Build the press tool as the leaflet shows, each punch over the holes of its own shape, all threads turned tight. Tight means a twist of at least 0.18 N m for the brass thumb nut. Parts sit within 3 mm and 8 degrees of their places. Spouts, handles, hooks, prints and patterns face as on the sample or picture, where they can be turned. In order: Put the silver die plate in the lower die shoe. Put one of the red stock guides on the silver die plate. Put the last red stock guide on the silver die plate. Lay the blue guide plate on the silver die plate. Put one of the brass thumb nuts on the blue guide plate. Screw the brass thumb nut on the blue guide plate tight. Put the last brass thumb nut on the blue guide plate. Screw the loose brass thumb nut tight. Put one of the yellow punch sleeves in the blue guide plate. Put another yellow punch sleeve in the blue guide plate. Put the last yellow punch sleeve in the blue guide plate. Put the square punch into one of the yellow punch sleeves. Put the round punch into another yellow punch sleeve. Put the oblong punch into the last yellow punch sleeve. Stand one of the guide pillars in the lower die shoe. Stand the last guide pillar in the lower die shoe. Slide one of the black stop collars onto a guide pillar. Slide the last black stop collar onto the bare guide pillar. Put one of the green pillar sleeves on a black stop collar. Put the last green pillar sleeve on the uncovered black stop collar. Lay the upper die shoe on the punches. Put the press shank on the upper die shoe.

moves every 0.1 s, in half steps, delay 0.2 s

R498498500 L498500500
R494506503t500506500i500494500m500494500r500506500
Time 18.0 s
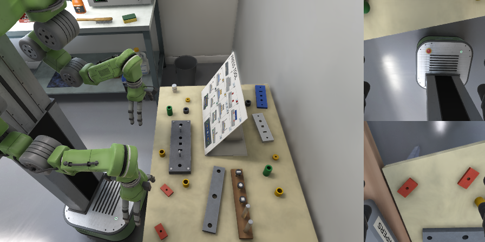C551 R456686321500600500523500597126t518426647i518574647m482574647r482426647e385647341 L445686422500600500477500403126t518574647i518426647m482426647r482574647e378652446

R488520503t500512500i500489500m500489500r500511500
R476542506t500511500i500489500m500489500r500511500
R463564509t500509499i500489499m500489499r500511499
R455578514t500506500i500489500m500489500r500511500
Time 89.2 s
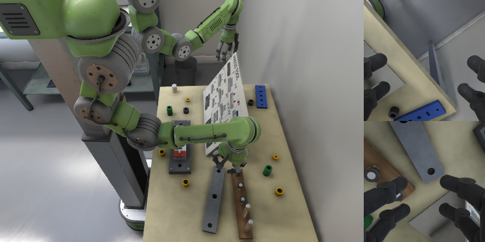C551 R532694356492599510425487565035t518474646i518525646m482525646r482474647e462646360 L551686516499600499558501582086t518554647i518452647m482452647r482548647e487647478

R506488482489514493500 L567498466500420498500t500491500i500503500m500503500r500497500
R503494492 L565498463500418498500t500501500
L563498461500418498500t500495500i500515498m500515498r500485498
L562500457500418498500t500498500i500501500m500501500r500499500
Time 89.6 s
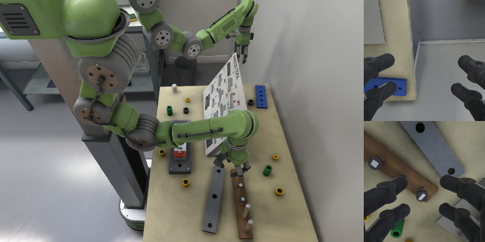C551 R534690350500600500436500577035t518474646i518525646m482525646r482474647e460647360 L569687509499600500492500600068t518544647i518459647m482459647r482541647e501645479

L559500449500418498500t500496500
L551496438500418498500t500497500
L546496428500418500500
L541498421500420500500
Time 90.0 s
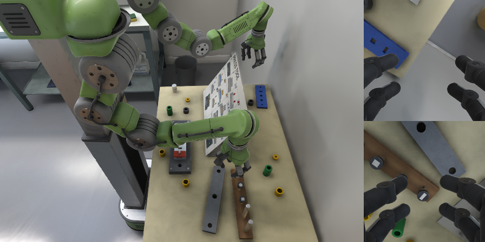C551 R535690351500600500436500577035t518474646i518525646m482525646r482474647e461647360 L582687498500600500436500577063t518541647i518462647m482462647r482538647e511642476

L539502421500422498500
L532520430500432498500
L525540446500446498500
L515568467500466498500
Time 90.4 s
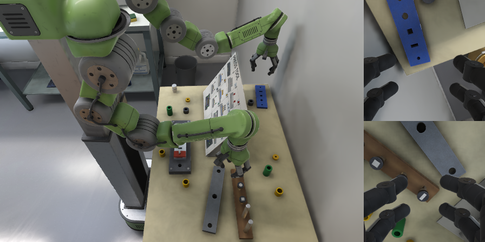C551 R534690350500600500436500577035t518474646i518525646m482525646r482474647e460647360 L591689481499600500405499531063t518539647i518461647m482461647r482539647e516640469

L507590483498482498500
L501594494498492498500
L498586500
L496562502
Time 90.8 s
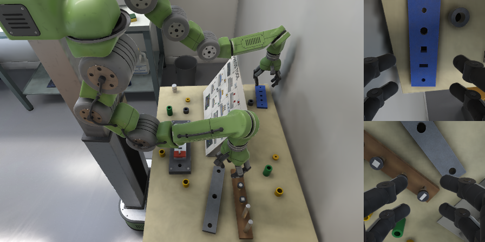C551 R534690350500600500436500577035t518474646i518525646m482525646r482474647e460647360 L594707476499600500401499513063t518539647i518461647m482461647r482539647e518639467

L496538502
L496518502
hold
hold
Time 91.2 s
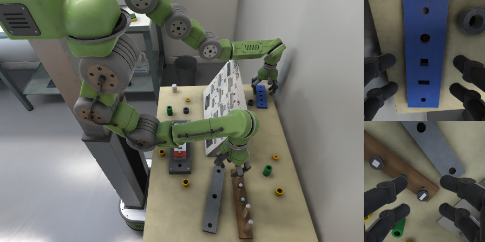C551 R534690350500600500436500577035t518474646i518525646m482525646r482474647e460647360 L594716476500600500401500513063t518539647i518461647m482461647r482539647e519639467

hold
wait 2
L498498502
hold
hold
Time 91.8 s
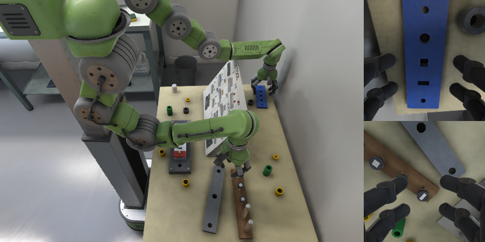C551 R534690350500600500436500577035t518474646i518525646m482525646r482474647e460647360 L594717476500600500401500513063t518539647i518461647m482461647r482539647e518639467

L496498500
hold
L498500500
L498504500
L498512500
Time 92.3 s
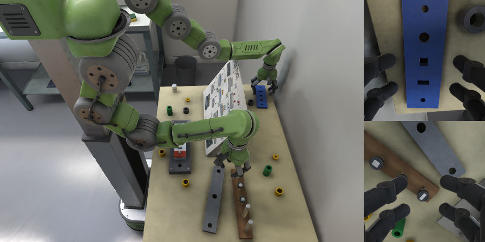C551 R534690350500600500436500577035t518474646i518525646m482525646r482474647e460647360 L594717477500600500401500513063t518539647i518461647m482461647r482539647e518639467

L498522498
L498528500
L498524500
L498514500
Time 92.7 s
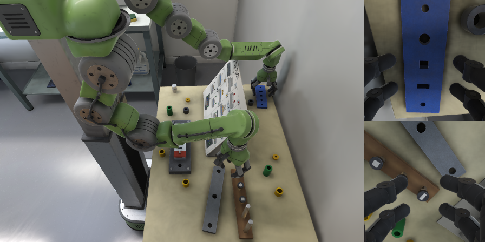C551 R534690350500600500436500577035t518474646i518525646m482525646r482474647e460647360 L594720477500600500401500513063t518539647i518461647m482461647r482539647e520638467

L496506498
hold
hold
hold
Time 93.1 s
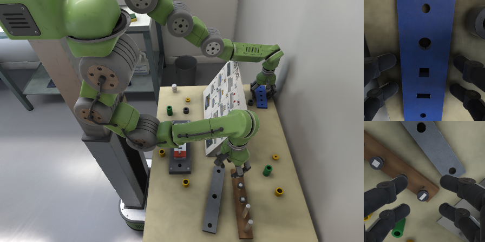C551 R534690350500600500436500577035t518474646i518525646m482525646r482474647e460647360 L594724477500600500401500513063t518539647i518461647m482461647r482539647e521636467

L498498502t500497500i500503500m500503500r500497500
L498500502t500491500i500508500m500508500r500492500
Lt500488500i500512500m500512500r500488500
Lt500495499i500506499m500506499r500494499
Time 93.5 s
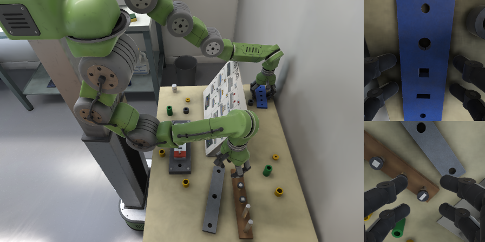C551 R534690350500600500436500577035t518474646i518525646m482525646r482474647e460647360 L594724477500600500401500513060t518538647i518462647m482462647r482538647e521636468

Lt500485495i500522494m500522494r500478494
Lt500472489i500539484m500539484r500462484
Lt500465485i500548476m500548476r500453477
hold
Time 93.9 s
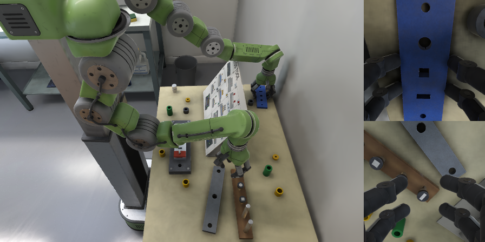C551 R535690350500600500436500577035t518474646i518525646m482525646r482474647e460647360 L594724477500600500401500514046t518530646i518469646m482469646r482530646e521636468

L498490500
L498484500
L500472500
L498462498
L496452498
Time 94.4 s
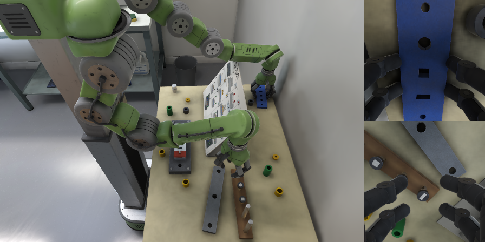C551 R535690351500600500436500577035t518474646i518525646m482525646r482474647e460647360 L594723477500600500401500514045t518530646i518469646m482469646r482530646e520637468

L496454498
L498464500
L498478498
hold
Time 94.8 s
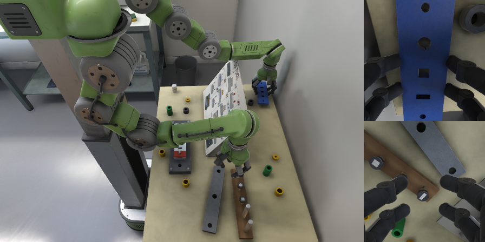C551 R535690351500600500436500577035t518474646i518525646m482525646r482474647e460647360 L594716477500600500401500513045t518530646i518469646m482469646r482530646e518639467

hold
hold
hold
hold
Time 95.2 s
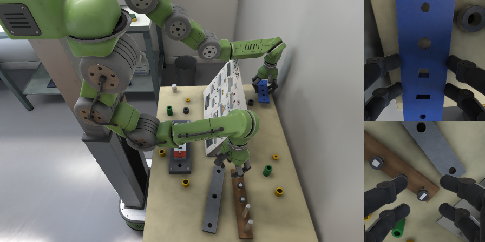C551 R535690351500600500436500577035t518474646i518525646m482525646r482474647e460647360 L594714477500600500401500514045t518530646i518469646m482469646r482530646e518639467

L496492500
L496488500
L498482500
L498468500
L496450498
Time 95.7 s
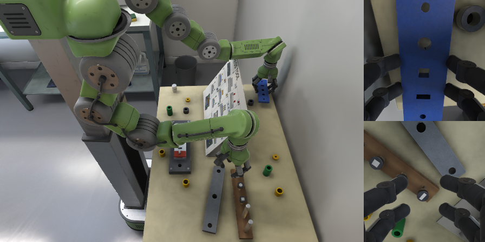C551 R535690351500600500436500577035t518474646i518525646m482525646r482474647e460647360 L594714477500600500401500513045t518530646i518469646m482469646r482530646e518640467

L496428498
L498406498
L498390500
L498378500
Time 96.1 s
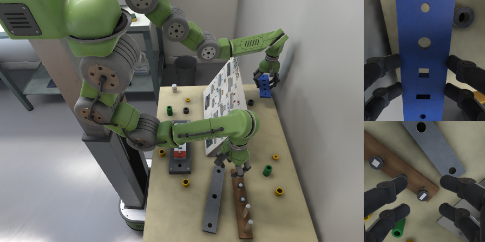C551 R535690351500600500436500577035t518474646i518525646m482525646r482474647e460647360 L594700477500600500401500513045t518530646i518469646m482469646r482530646e517640467

L496374498
L498370498
L496382496
L495404494500506500500
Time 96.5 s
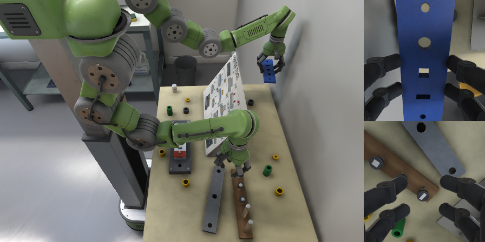C551 R535690351500600500436500577035t518474646i518525646m482525646r482474647e460647360 L594678477501600500401501514045t518530646i518469646m482469646r482530646e519637467

L489418491500510500500
L477426482500520496500
L461432469501538492500
L444444455503556488500
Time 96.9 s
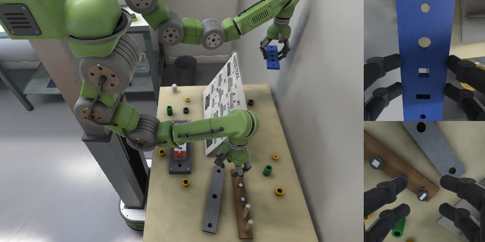C551 R535690351499600500436500577035t518474646i518525646m482525646r482474647e460647360 L593659476501600500402501519045t518530646i518469646m482469646r482530646e521626467

L430458444505570484500
L423470439507578483500
L423474437509582485500
L425480435511582487500
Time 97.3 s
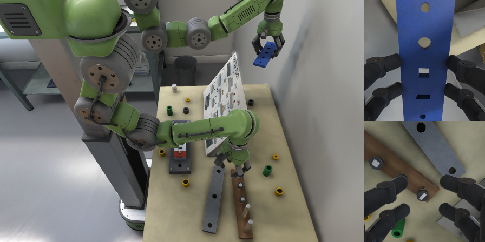C551 R534690351499600500436500577035t518474646i518525646m482525646r482474647e460647360 L581649466512599500420510559045t518530646i518469646m482469646r482530646e507622463

Re502502500 L427488438513580489500e415500483
L427496440513580493500e423504487
Re498498500 L425500437512582497500e435516490
L425506437512580497500e444520493
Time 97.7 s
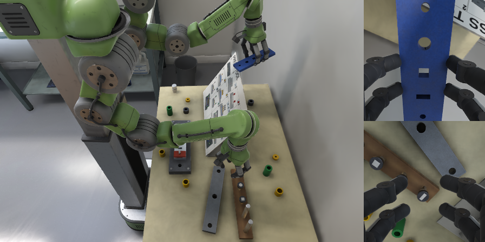C551 R535690350500600500436500577035t518474646i518525646m482525646r482474647e461648360 L565647452522598499469508595045t518530646i518469646m482469646r482530646e488625458

L427508438512580499500
L427510438512580499500
L425508437512580497500e448506504
Re502500500 L425510437512582497500e453514506
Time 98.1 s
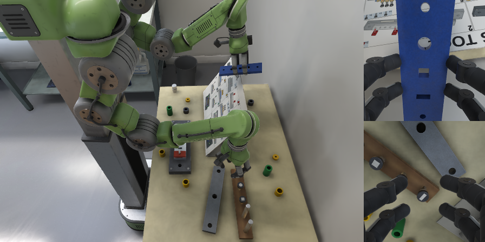C551 R534690350499600500436500577035t518474646i518525646m482525646r482474647e461647360 L550649439522597495529499596045t518530646i518469646m482469646r482530646e474629456

L425512439512582499500e459506509
L425514439514580503500e467498509
L427518438516580505500e479496506
L427520438517580507500e488496505
